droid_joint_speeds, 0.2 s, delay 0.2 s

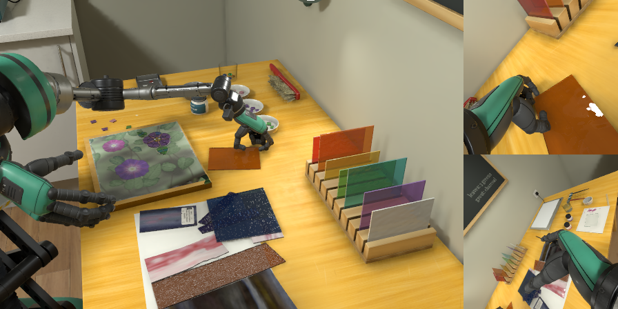R joints 88 45 -53 135 -134 75 -37, 491 17 343, 33 90 -30, 88 -40 -24, 96, tips 15 -12 123, 21 106 124, 4 106 125, -13 107 122, -28 104 102. L joints 2 62 26 81 55 -66 12, 458 653 -1, -8 -6 -100, -85 -51 10, 22, tips 16 -21 106, 16 -73 108, 6 -44 74, -10 -40 66, -21 -39 59. Torso joints 159. Camera 1001 -409 816, -41 71 -57, 87 49 -2

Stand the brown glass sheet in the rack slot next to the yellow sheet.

[0.00, 0.00, 0.00, 0.00, 0.00, 0.00, 0.00, 0.00, 0.000, 0.000, 0.000, 0.000, 0.000, 0.000, 0.000, 0.000, 0.000, 0.000, 0.000, 0.000, 0.000, 0.000, 0.000, -0.10, -0.07, 0.12, 0.11, -0.09, -0.03, 0.10, 0.77, 0.000, 0.000, 0.000, 0.000, 0.000, 0.000, 0.000, 0.000, 0.000, 0.000, 0.000, 0.000, 0.000, 0.000, 0.000, 0.000]
